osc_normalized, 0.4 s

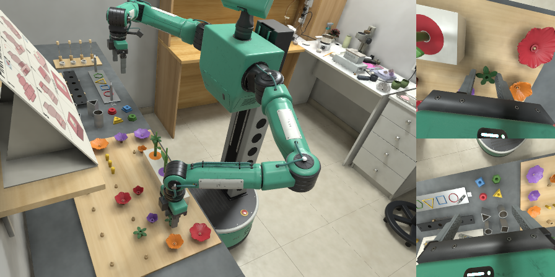R 496 -264 267, 0 0 -100, 2 100 0, 110. L 546 439 44, -1 0 -100, 1 100 0, 42. Base. Camera 880 1002 922, -47 -63 -62, -86 50 15

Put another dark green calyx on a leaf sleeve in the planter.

[0.000, 0.000, 0.000, 0.000, 0.000, 0.000, -1.00, -0.005, -0.021, 0.143, 0.000, 0.000, 0.000, 0.25, 0.000, 0.000, 0.000]
